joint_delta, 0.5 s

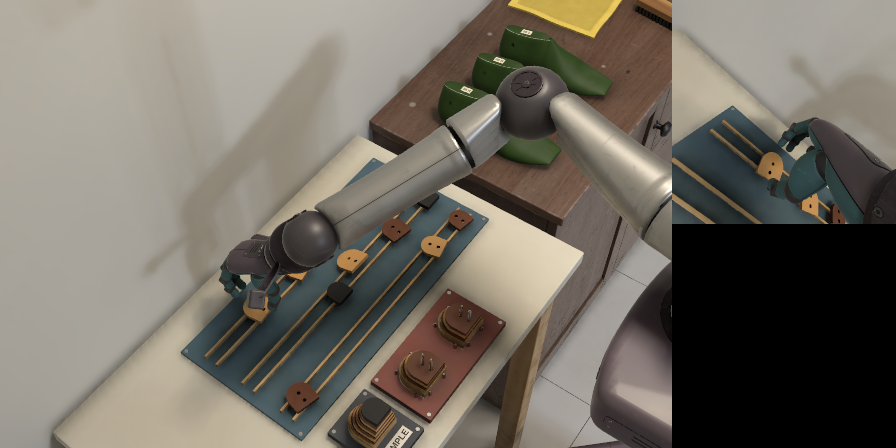R joints 17 91 71 79 55 -54 -108, 672 215 45, 2 0 -100, 99 12 1, 49, tips 15 14 124, 24 79 125, 6 79 125, -10 40 66, -21 39 59. Torso joints 757. Base. Camera 29 710 1211, 42 -46 -78, -79 -61 -6

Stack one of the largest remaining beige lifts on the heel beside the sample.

R491523479482476520517501t500500500i500500500m500500500r500500500l500500500
